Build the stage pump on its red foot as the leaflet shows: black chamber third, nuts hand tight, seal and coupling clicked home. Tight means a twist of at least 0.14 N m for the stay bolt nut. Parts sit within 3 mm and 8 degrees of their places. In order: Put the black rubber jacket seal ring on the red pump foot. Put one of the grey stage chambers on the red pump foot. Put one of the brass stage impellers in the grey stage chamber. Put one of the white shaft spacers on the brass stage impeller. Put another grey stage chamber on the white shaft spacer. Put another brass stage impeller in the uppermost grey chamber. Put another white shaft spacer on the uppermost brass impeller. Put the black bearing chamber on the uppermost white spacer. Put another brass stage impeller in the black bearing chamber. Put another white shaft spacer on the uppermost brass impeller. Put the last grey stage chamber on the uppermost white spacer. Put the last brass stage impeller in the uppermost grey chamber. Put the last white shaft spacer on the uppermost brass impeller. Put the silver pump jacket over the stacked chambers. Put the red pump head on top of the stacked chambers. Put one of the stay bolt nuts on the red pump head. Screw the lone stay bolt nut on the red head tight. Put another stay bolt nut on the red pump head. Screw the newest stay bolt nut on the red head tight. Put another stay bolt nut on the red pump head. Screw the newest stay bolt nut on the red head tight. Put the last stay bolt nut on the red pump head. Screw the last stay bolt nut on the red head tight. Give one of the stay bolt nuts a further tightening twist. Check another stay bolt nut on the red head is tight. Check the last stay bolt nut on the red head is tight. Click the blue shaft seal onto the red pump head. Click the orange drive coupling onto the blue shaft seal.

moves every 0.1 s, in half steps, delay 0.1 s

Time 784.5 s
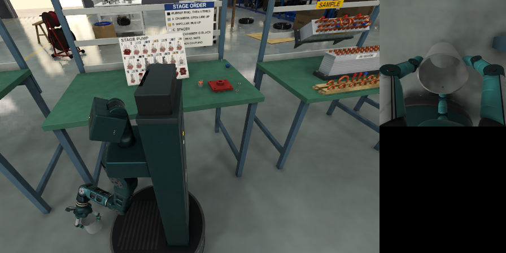C537 R332793403500600500550500587091t500447652i547527652m453527653e402734393

R500452500e498456500
R500446500e498456500
R500444500e498456500
R500446500e498456500
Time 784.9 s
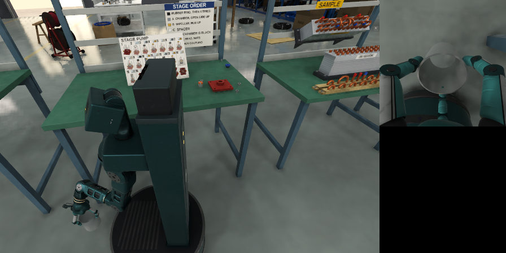C537 R332783403500600500550500587091t500447652i547527652m453527653e402725393

R500452500e498456500
R500456500e498456500
R500456500e498456500
R500454500m530484493e498456500
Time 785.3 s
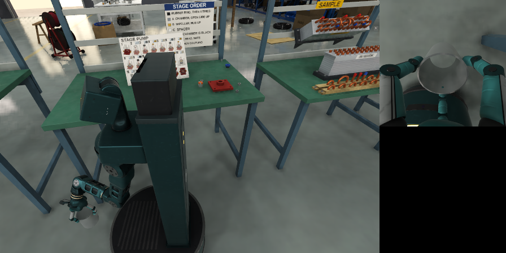C537 R332773403500600500550500587091t500447652i547527652m453527653e402716393

R500452500m530484493e498456500
R500454500m530484493e498456500
R500454500m530484493e498456500
R500456500m530484493e498456500
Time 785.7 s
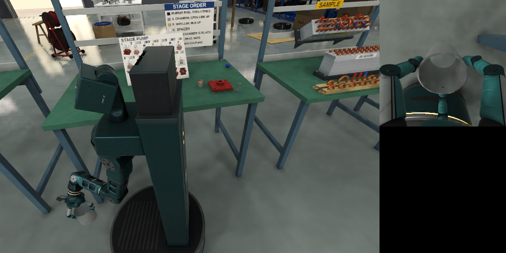C537 R332764403500600500550500587091t500447652i547527652m453527653e402707393

R500452500m530484493e498456500
R500454500m530484493e500456500
R500454500t500523496m530485493e500456500
R502456500m530485494e500456500
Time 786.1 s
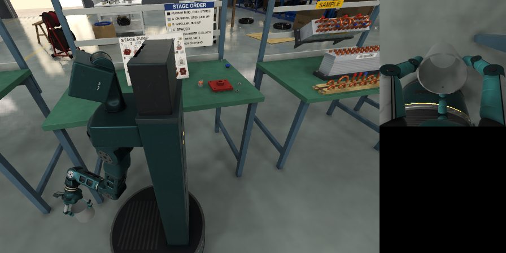C537 R332754403499600500550500587091t500447652i547527652m453527653e402698393

R500454500m530485494e500456500
R500452500m530485493e498456500
R500454500m530485493e498456500
R500456500m530485493e498456500
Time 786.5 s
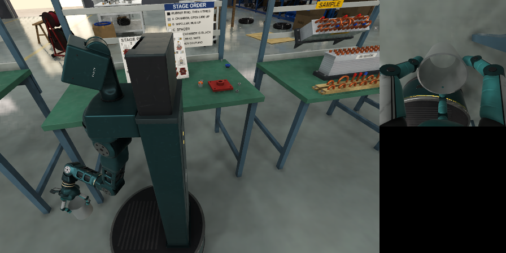C537 R332745403500600500550500587091t500447652i547527652m453527653e402688393

R500456500m530485494e498456500
R500450500m530485494e498456500
R500452500m530485494e498456500
R500454500m530485493e498456500
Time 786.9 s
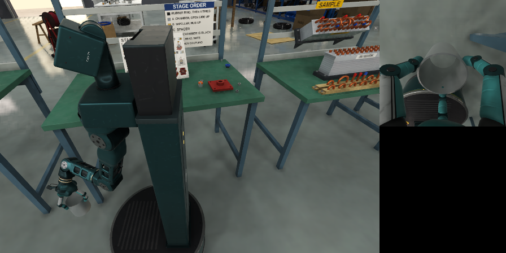C537 R332736403499600500550500587091t500447652i547527652m453527653e402679393

R500456500m530485494e498456500
R500452500m530485494e498456500
R500454500m530485494e498456500
R500454500m530485494e498456500
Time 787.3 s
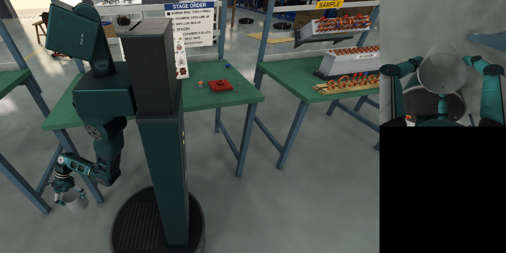C537 R332726403500600500550500587091t500447652i547527652m453527653e402670393

R500456500m530485494e498456500
R500462500m530485494e500456500
R500470500m530485494e500462500
R500478500m530485494e500474500
